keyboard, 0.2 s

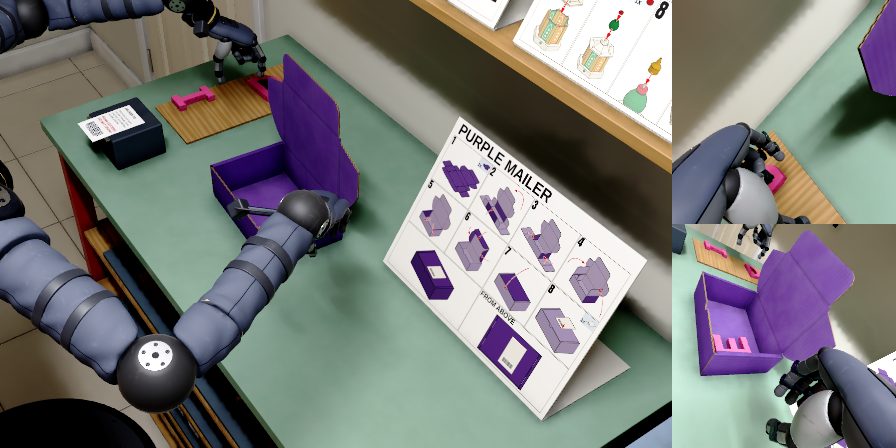R -41 1034 1118, 3 98 17, 18 -17 97, 24, tips 15 28 125, 21 66 125, 4 66 125, -12 67 121, -28 69 109. L -203 1058 1651, 0 100 0, -95 0 -31, 45, tips 15 -6 124, 15 -87 125, 6 -44 74, -10 -40 66, -21 -39 60. Base. Camera 1182, 0 67 75, 100 1 0

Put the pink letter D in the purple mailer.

L> d8 r1 w46 q8 x1
